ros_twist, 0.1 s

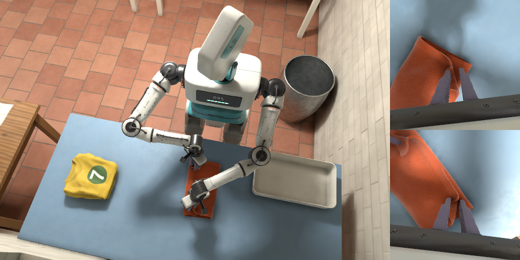R 360 -67 39, 14 0 -99, -67 -74 -10, 22. L 576 -42 38, 16 -12 -98, 65 -74 19, 22. Base. Camera 806 9 1536, -40 -7 -91, -19 98 1

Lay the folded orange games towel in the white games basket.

right_twist: {linear: {x: -0.031, y: -0.044, z: 0.007}, angular: {x: 0.00, y: 0.00, z: 0.00}}
right_gripper: {position: 0.022}
left_twist: {linear: {x: 0.020, y: -0.059, z: -0.006}, angular: {x: -0.17, y: -0.04, z: 0.00}}
left_gripper: {position: 0.022}
cmd_vel: {linear: {x: 0.000, y: 0.000}, angular: {z: 0.00}}
